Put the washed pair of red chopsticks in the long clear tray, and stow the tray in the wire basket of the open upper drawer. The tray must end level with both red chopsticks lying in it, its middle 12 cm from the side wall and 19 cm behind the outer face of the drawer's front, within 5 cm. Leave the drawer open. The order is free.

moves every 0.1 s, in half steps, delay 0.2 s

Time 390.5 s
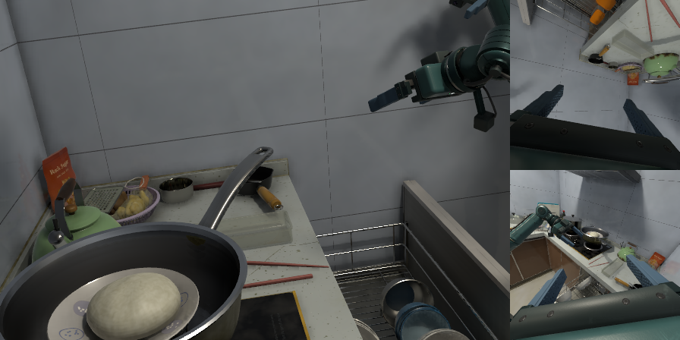C522 R595542559431524431428460557110e668595597 L552575484448547571416489447110e640594440

hold
R500502500 L500502500
R500510500e500510500 L500510500e500510500
R500522500e500522500 L500522500e500522500
R500532500e498532501 L500532500e499532498
R500540500e500540500 L500540500e500540500
R500548500e504546498 L500548500e502544504
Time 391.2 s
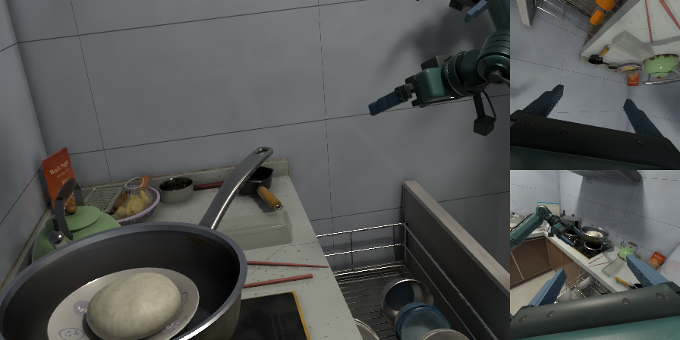C522 R595546559432524431428460557110e668600597 L552578484448547571416489447110e640598440

R500552500e508548498 L500552500e505546504
R500550500e506546499 L500550500e504544503
R500544500e502542499 L500544500e500542500
R500540500e500540500 L500542500e500542500
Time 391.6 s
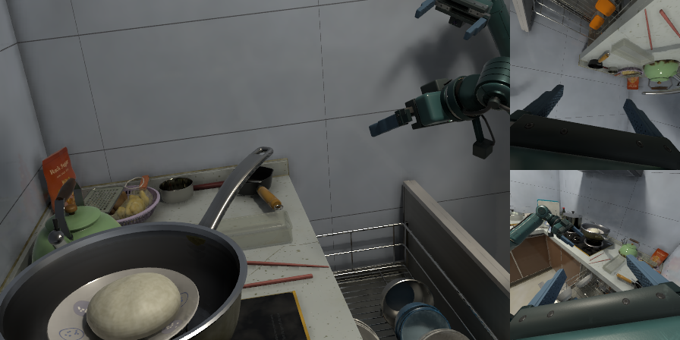C522 R595555559432524431428460557110e669608596 L552587484448547571416489447110e641606441

R500538500e498538501 L500538500e499540498
R500540500e498540501 L500540500e499540498
R500542500e500542500 L500542500e500542500
R500540500e498540501 L500540500e500542500
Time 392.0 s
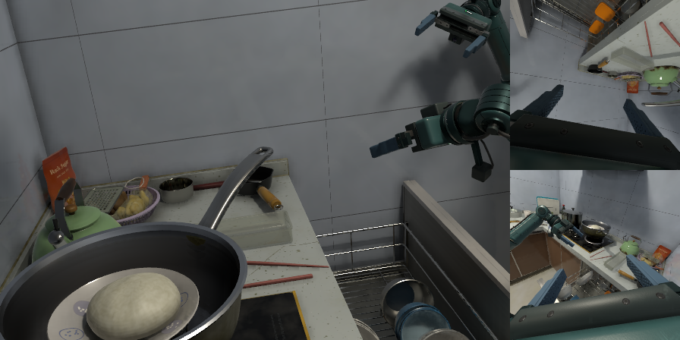C522 R595564559431524431428460557110e669617596 L552597484448547571416489447110e641615441

R500540500e500540500 L500540500e500540500
R500538500e498540501 L500538500e499540498
R500540500e498540501 L500540500e499540498
R500540500e500542500 L500540500e500542500
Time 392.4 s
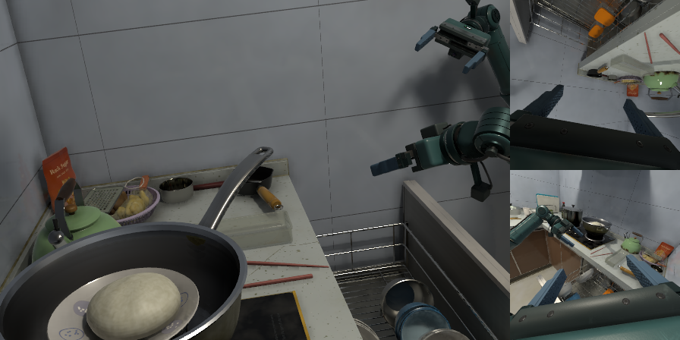C522 R595574559432524431428460557110e669628596 L552607484448547571416488447110e641626441

R500540500e499542498 L500540500e500542500
R500542500e500542500 L500542500e500542500
R500542500e500542500 L500542500e500542500
R500542500e500542500 L500542500e500542500
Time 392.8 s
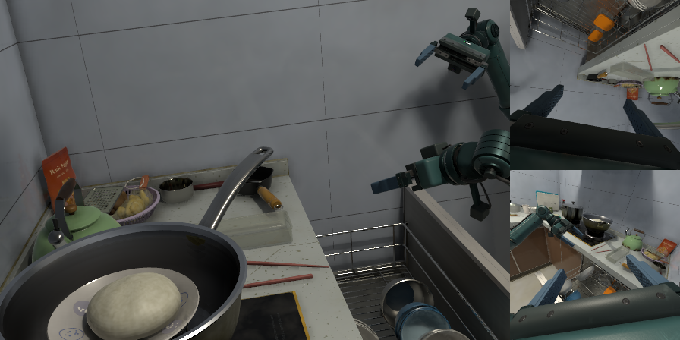C522 R595583559432524431428460557110e669637596 L552615484448547571416489447110e641635441

R500542500e500542500 L500542500e500542500
R500540500e498540501 L500540500e499540498
R500534500e494536501 L500534500e495538496
R500522500e490528503 L500524500e493532495
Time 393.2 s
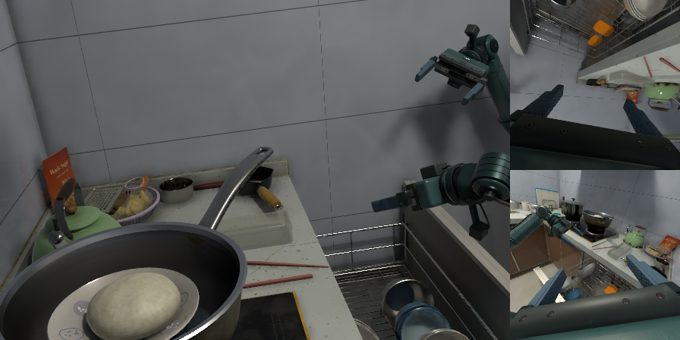C522 R595593559431524431428460557110e669646596 L552625484448547571416489447110e641644441

R500514500e492516502 L500512500e494520497
hold
R500502500
L500502500
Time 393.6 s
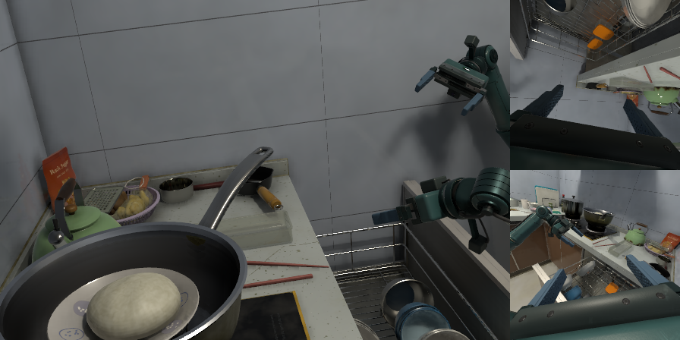C522 R595597559432524431428460557110e668650597 L552629484448547571416489447110e640649440

hold
hold
L492504507495506503493
L482510517488514507476
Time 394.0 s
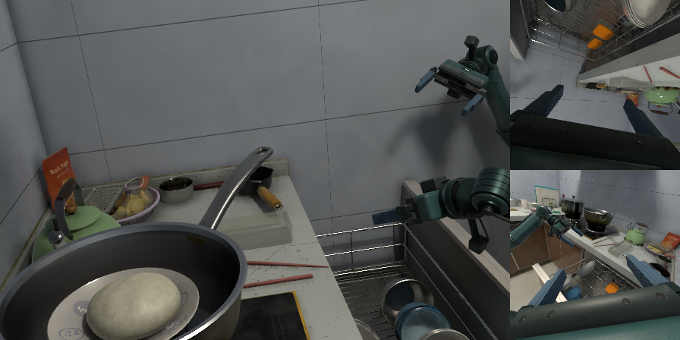C522 R595597559432524431428460557110e668650597 L552629484448547571416489447110e640649440

R503500501 L469514531482526512500
R504500500 L462518539475534516470
R505500502 L457520542471536518500
R507502501 L456520540471536518471
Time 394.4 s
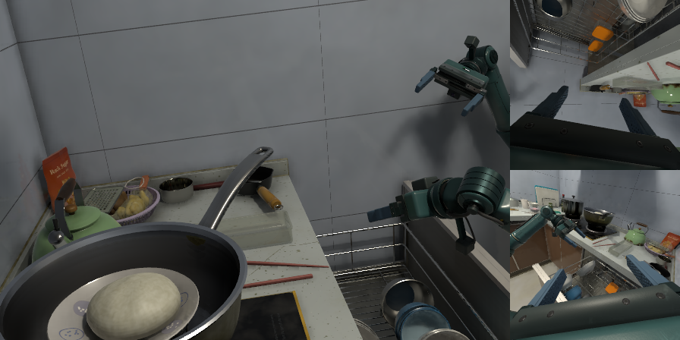C522 R595597559431524431428460557110e668650597 L547631489455552573411478461085e630646436

R507502501 L456518536471536518500
R509500500 L455518527469536519472
R512500500 L455518518469536519500
R513500502 L456518511471536518487
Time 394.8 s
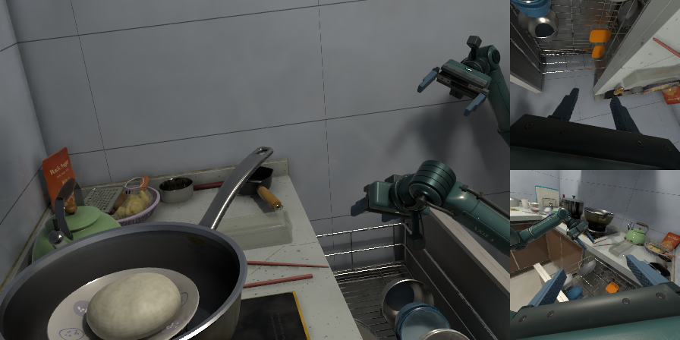C522 R597597559431524431428460557110e669651597 L538636497468563571409460494049e614638432

R513500502 L462514505473536517500
R515500503 L469512501474534519500
R517500502 L473510497474534519500
R517500502 L474508494471536518500
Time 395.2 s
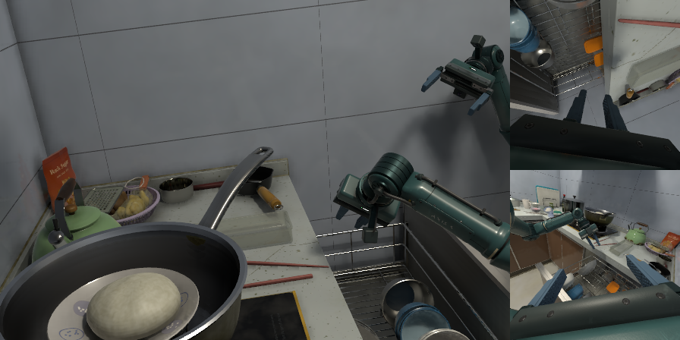C522 R599597559431524431428460557110e670651597 L529639499477574564418450528031e601628430

R517500502 L475508491469536519500
R517500502 L473510488471536518500
R517500502 L472510486471538518500
R517500502 L471508484471538518500
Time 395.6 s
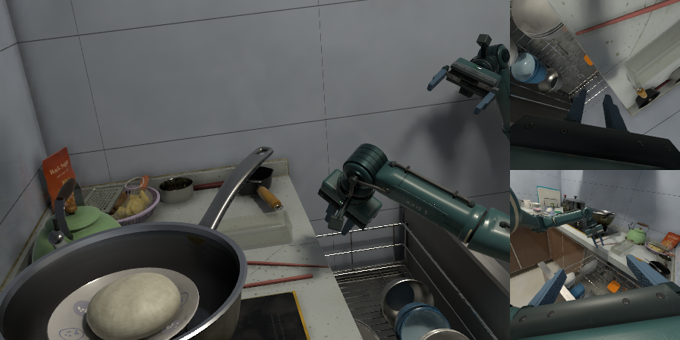C522 R603597560431524431428460558110e672652598 L524641498482582554434449555031e594620430

R514500501 L472508481472536520500
R512500500 L471508480470536521500
R512500500 L469508476469536519500
R510500501 L468504474471536518497
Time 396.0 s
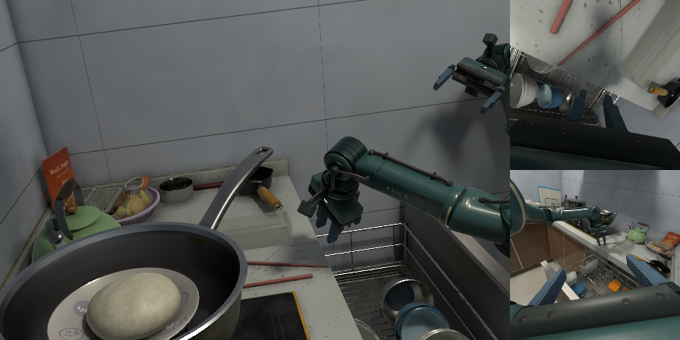C522 R607597560431524431428460557110e674653598 L517644493483591538464458583031e586607430

R508500502 L468504474472536520500
R507502501 L468506474472536520500
R507502501 L467506473469538519500
R504500500 L468506474471536518500
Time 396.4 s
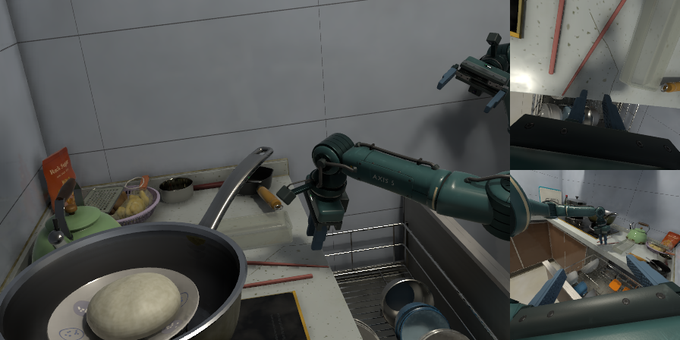C522 R609597560431524431428460557110e675653598 L510645487478595523494475597028e582602432

L472504479475532516500
L477504483480526513500
L485502490489514508500
hold
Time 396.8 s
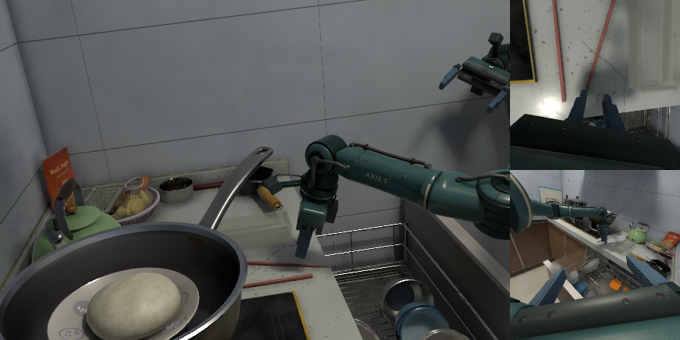C522 R609597560431524431428460557110e675653598 L503646482471595510521496598028e580603434

hold
hold
L499502498500498500492
L500506496
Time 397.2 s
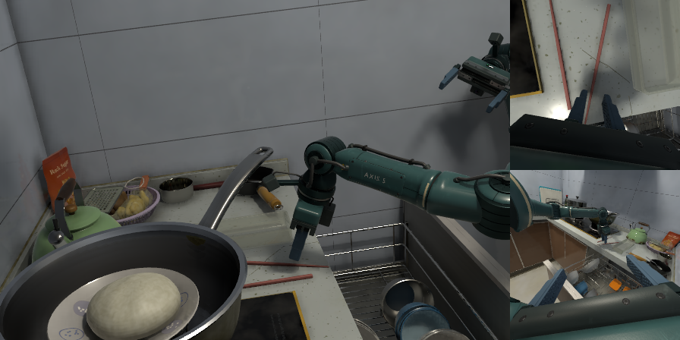C522 R609597560432524431428460557110e675653598 L502646481469595508525500597028e580603434

L499510494500498500500
L499510494498496501500
L498510496
L500510500
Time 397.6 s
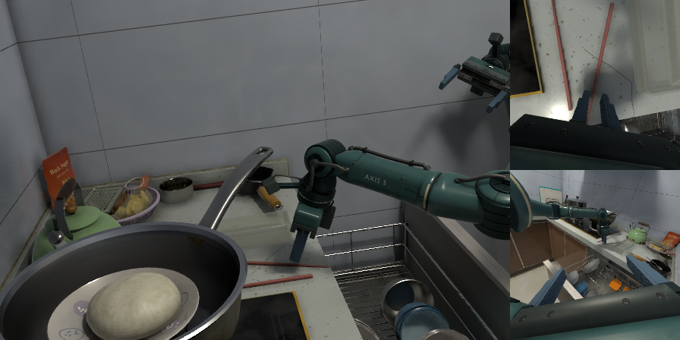C522 R609597560432524431428460557110e675653598 L502648480468595507523500597020e581603433

L500510500
L500510500
L500510500
L500510500
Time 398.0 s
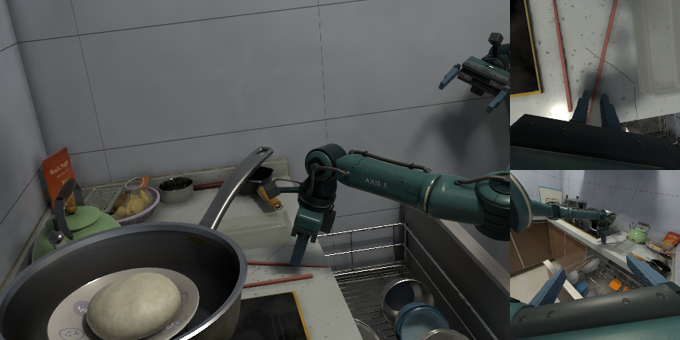C522 R609597560432524431428460557110e675653598 L502649480468595507523501597020e581603433

L500510500
L500512500
L500512500
L500500500
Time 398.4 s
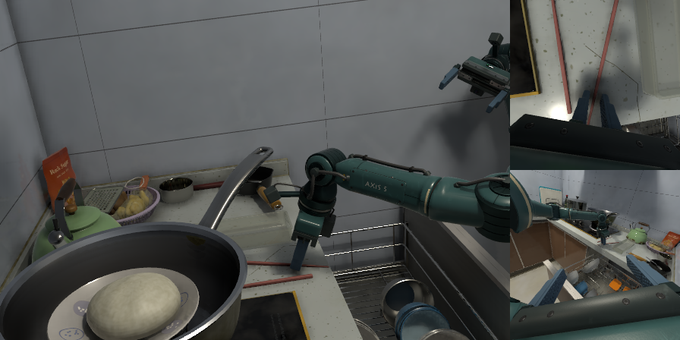C522 R610597560432524431428460557110e675653598 L502651480468595507523501597020e581604433

hold
hold
hold
hold
hold
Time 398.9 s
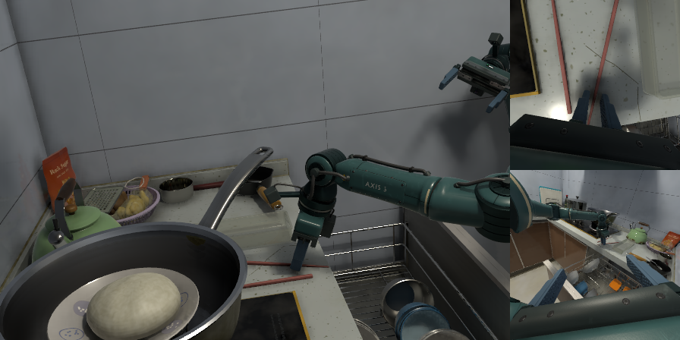C522 R609597560432524431428460557110e675653598 L502651480468595507523501597020e581604433

L500500500500500500480
hold
hold
hold
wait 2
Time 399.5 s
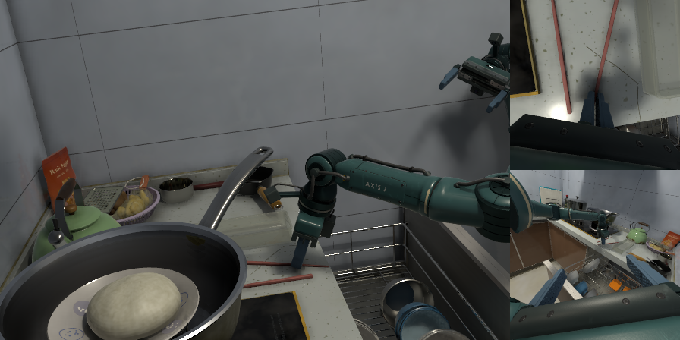C522 R609597560432524431428460557110e675653598 L502651480468595507523501597004e581604433

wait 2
L495492507502498499500
L489484517502492499500
L477470533500484500500
L467460548500476500500
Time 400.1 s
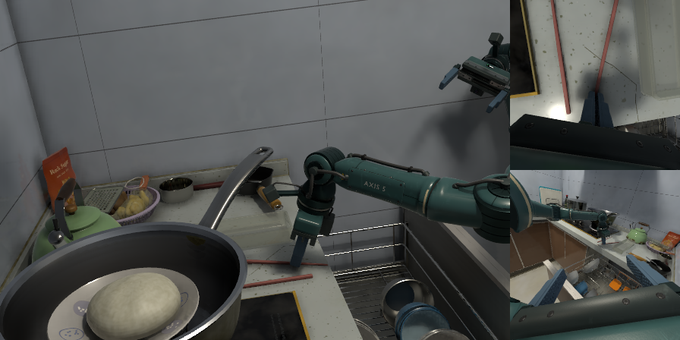C522 R609597560432524431428460557110e675653598 L501650481469595507521500598004e580606436

L459458563500472500500
L455462572500472500500
L453470581500476500500
L454480582500480500500
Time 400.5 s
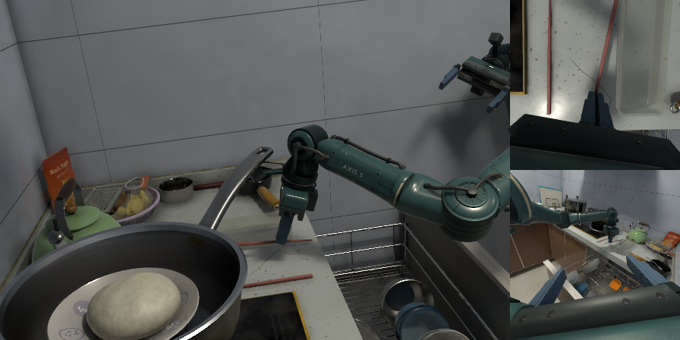C522 R609597560431524431428460557110e675653598 L493642494468595501501500600004e569611454

L456492579501486502500
L462500571501492502500
L473504554
L482506533
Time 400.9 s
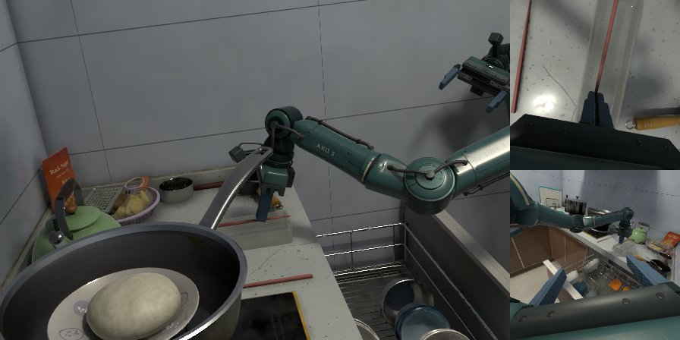C522 R609597560431524431428460557110e675653598 L484639509469595497490500600004e563610471

L492504514
hold
hold
hold
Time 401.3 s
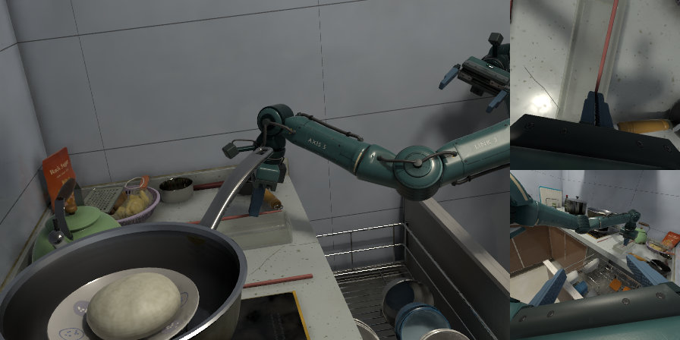C522 R609597560431524431428460557110e675653598 L481639516468595497490500599004e561607481

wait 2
L500510500
L500520500
L500532500
L500538500
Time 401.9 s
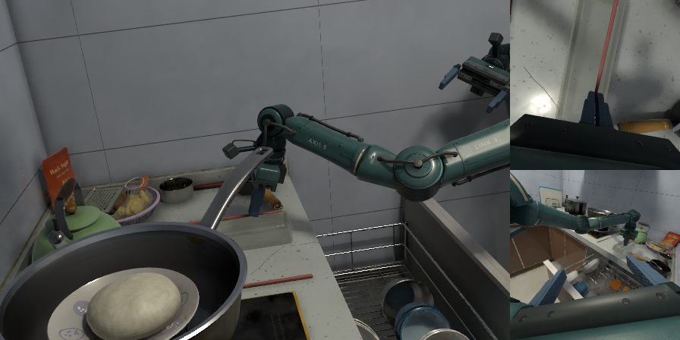C522 R609597560432524431428460557110e675653598 L481640516468595497490500599004e561608481

L500538500
L500528500500498500500
L500518500
L500510500500500500510
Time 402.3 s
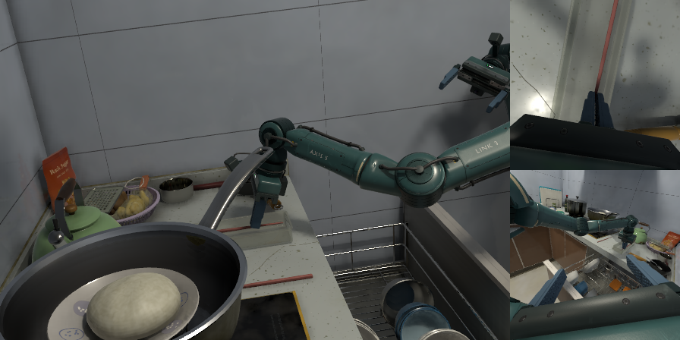C522 R609597560432524431428460557110e675653598 L481648515468595497490500599004e562612481

hold
L500502500
hold
hold
